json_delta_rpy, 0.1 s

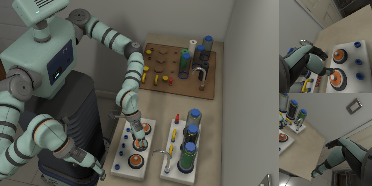R 471 -405 1127, 0 0 -100, 100 0 0, 81, tips 13 -10 103, 18 89 104, 3 90 105. L 527 -147 931, 0 0 -100, -82 57 0, 38, tips 13 -14 104, 17 -64 105, 4 -65 105. Base. Camera 764 -700 1906, -26 62 -74, 93 38 0

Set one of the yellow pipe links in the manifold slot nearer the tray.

{"left": {"position": {"x": -4.1, "y": 22.3, "z": 0.5}, "rotation": {"roll": 0.1, "pitch": 0.0, "yaw": 2.2}, "grip": 0.37, "thumb": {"thumb_x": 0.0, "thumb_y": -2.6, "thumb_z": 0.0}, "index": {"index_x": 0.0, "index_y": 1.6, "index_z": 0.0}, "middle": {"middle_x": 0.0, "middle_y": 1.0, "middle_z": 0.0}}}
